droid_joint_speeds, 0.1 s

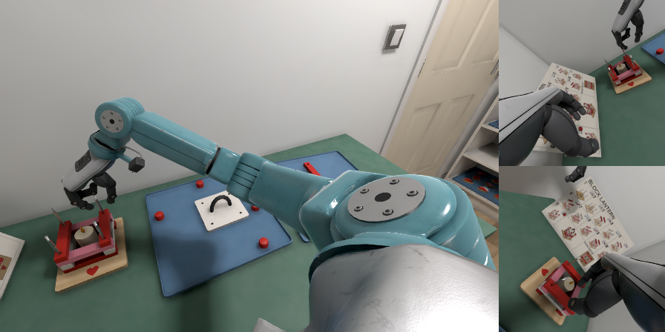R joints 61 32 -30 82 63 -82 -36, 610 -227 164, 14 -9 -99, 53 85 0, 14, tips 16 26 124, 16 67 125, 7 43 71. L joints 74 24 -57 119 42 -107 61, 483 69 225, 0 0 -100, -99 16 0, 50, tips 15 -14 124, 21 -79 125, 4 -79 125. Torso joints 289. Base. Head -59 37. Camera 120 -74 558, 41 -68 -60, -86 -52 0

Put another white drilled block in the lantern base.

[-0.56, 0.55, 0.33, 0.62, 0.29, 0.00, 0.08, 0.85, 0.000, 0.000, 0.000, 0.000, 0.000, 0.000, -0.005, -0.001, 0.012, -0.01, 0.02, 0.01, 0.00, 0.01, 0.01, -0.01, 0.48, 0.000, 0.000, 0.000, 0.000, 0.000, 0.000, 0.000, 0.000, 0.000, 0.000, 0.000, 0.000, 0.00, 0.00, 0.00]
